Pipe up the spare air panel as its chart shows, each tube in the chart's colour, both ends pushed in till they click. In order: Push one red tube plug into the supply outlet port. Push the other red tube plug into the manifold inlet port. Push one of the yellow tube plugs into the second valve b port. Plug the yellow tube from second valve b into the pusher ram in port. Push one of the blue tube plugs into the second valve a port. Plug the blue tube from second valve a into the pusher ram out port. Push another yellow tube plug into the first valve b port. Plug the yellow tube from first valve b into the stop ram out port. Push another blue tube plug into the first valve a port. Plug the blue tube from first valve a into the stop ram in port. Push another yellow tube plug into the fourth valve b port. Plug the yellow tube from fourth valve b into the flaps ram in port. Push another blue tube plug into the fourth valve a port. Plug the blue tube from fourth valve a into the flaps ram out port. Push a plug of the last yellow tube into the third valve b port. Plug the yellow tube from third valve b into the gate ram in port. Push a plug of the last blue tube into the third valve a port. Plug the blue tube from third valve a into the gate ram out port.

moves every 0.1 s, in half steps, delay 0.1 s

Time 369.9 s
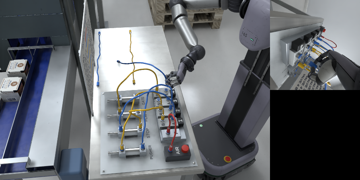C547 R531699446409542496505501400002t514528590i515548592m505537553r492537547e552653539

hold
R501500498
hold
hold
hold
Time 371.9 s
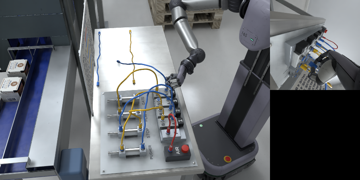C547 R531701446406535496505501400002t514528590i515548592m505537553r492537547e552655537

R503510499
R503510499
R502510501
R500512500
R499514502
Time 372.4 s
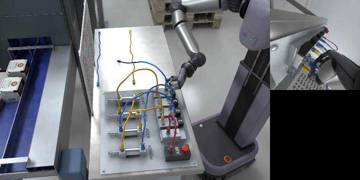C547 R531703446405531496505500400002t514528590i515548592m505537553r492537547e553657537

R501516503
Rt500508497i502491495
Rt501509496i502490494
Rt502510496i503488493
Rt502511495i503487492
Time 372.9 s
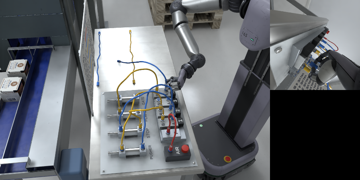C547 R531705446405530495505500400002t513528589i515548592m505537553r492537547e553657537

Rt502513494i503486491
hold
Rt503513494
Rt502506497i502492496
R500502500t500499500i500499500
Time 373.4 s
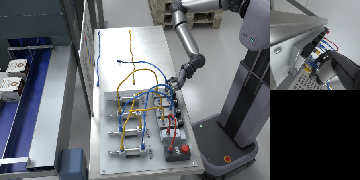C547 R531705446405530495505500400001t512529589i515548592m505537553r492537547e553657537

R501500498t500498500i499501500
Rt500497500i499502499
R501494498t500497500i499503499
R503486499t500497500i500503499
R503478499
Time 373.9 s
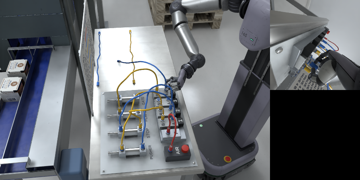C547 R531705446405531496505500400007t512525589i515551592m505537553r492537547e553657537

R502476501t501500500i499503500m500499504r500499504e501494510
R502478501t502501501m500499506
Ri500501500m500499507r500499504
Rm500500505r500499504
Rt501500500m500500504r500499504
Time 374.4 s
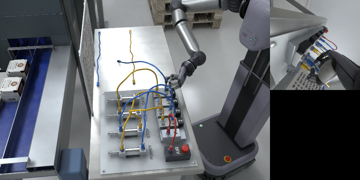C547 R531701447405531496505500400008t514524590i515555592m505536559r492535551e553656538

Rr500499504
hold
Rt500504500i500496500
R498498499498500499500i500495500
Rt500504500
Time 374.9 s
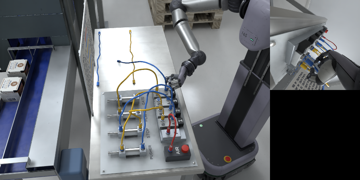C547 R531701447405531496505500400006t514526590i515553592m505536562r492534555e553656538

Ri500495500
Ri500495500
Rt500502500i500495500
Rt500498500i500499500
R501500498t501503498i501496497m500500499r500500499
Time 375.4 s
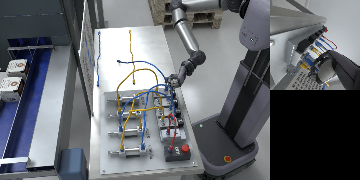C547 R531701447405531495505500400000t514529591i515547592m505536562r492534555e553656538

Rt501507496i502492495m500500498r500500497
R504500498t501510496i502490495m500500497
R506500497m500500497
R506504497m500500497r500500498
R505508499t501509496m500500497r500500498
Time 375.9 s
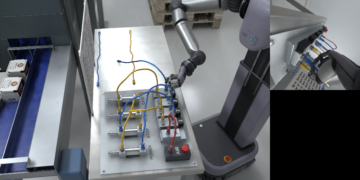C547 R531700447405531495505499400000t515530590i517546592m506536559r492534552e553656538

R504514500r500500498
R503518502m500500497r500500498
R503522502
R503526502m500500498r500501498
R503526502
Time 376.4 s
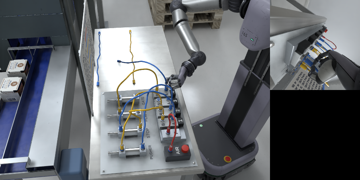C547 R531701447405530495505499400000t515530590i517546592m506536555r492534550e553657538

R503524502m500501498r500501498
R502526504
hold
hold
hold
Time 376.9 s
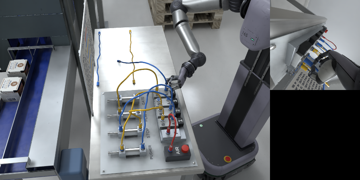C547 R531702446405529495505498400000t515530590i517546592m506537553r492536547e553657537

hold
hold
hold
R502512501
R500500500
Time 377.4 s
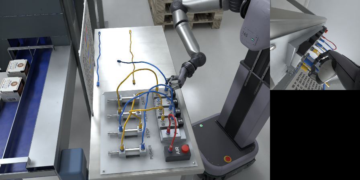C547 R531702446405530495505498400000t515530590i517546592m506537553r492536547e553657537

R500494500
R500490500
hold
hold
hold
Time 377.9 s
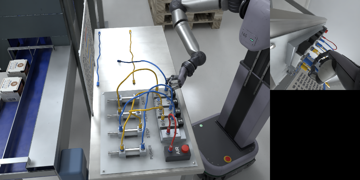C547 R531701447405531495505500400000t516530590i517546592m506537553r492536547e552656538

hold
hold
hold
hold
hold
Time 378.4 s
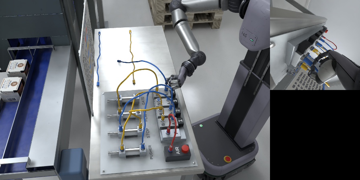C547 R531701447405531495505500400000t516530591i517546592m506537553r492536547e552656538

hold
hold
Rt499508496i500492495m500500501
R503498499t499501499i500499497m500500504r500499503
R503500499t498494500i499509500m500500505r500499504
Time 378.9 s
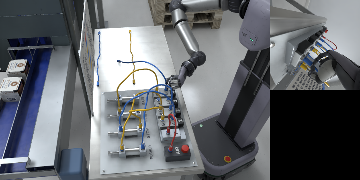C547 R531701446405531495505500400000t516530591i516545592m506537553r492535547e552656538

Rt498491501i499512500m500499508r500499505
R505502499t498490501i498512501r500499505
R508502498t499495500i498506500r500499504
R523490500r500500503e503506502
R539476500e503506502
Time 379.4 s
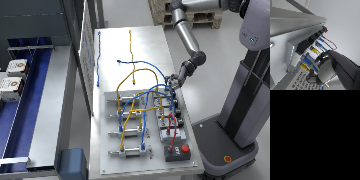C547 R531701446405531495505500400014t514520591i514558592m506536562r492533555e552656537

R547458495496504495500i500499500
R543446490490510490500
R524436482483518481500
R505434480478522474500
R488434477473526471500
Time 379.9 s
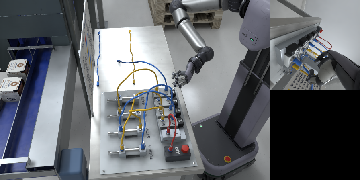C547 R538692445407537499499494400014t514521591i514558592m506536562r492534556e551655535

R477438480472526468500e491488483
R467442490471528470500e494488494
R460446502472528468500e498486508
R456452516471528470500
R455458530472526468500
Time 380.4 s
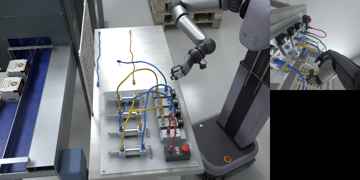C547 R533681443418557506477478405014t514521591i514557592m506536562r492534556e550652534

R457466540471526470500
R458472545471526470500
R459478551471528470500
R460482553474528469500e520488550
R460486553474528469500
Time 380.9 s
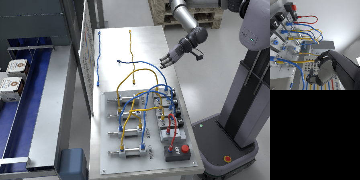C547 R524676452434575507454468417014t514521591i514557592m506536562r492534556e553648544

R462490554472528468500
R459494555471528470500
R459498555471528470500
R457502554472528468500
R457506551472526468500
